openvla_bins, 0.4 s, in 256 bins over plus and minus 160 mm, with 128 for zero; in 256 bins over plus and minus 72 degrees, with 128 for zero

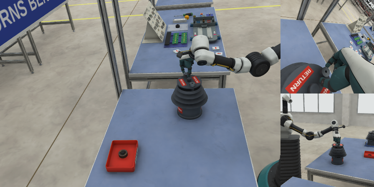R 244 -109 1361, 12 82 56, -41 -47 78, 18, tips 15 24 124, 15 70 125, 7 45 64, -10 42 57, -22 42 52. Base. Camera 923, -12 -82 -56

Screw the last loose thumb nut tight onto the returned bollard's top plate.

128 128 129 118 60 82 60 128 128 128 128 127 128 128 128 134 128 126 133 129 126 132 128 128 128
